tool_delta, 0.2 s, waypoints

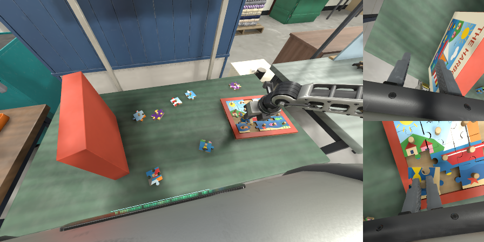R 310 456 332, -2 95 30, 100 0 5, 10. L -462 196 216, 0 100 0, 83 0 55, 44. Base. Head -11 56. Camera 543, 0 83 56, 100 0 0

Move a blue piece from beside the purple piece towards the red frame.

R493487498516500451490 E501500
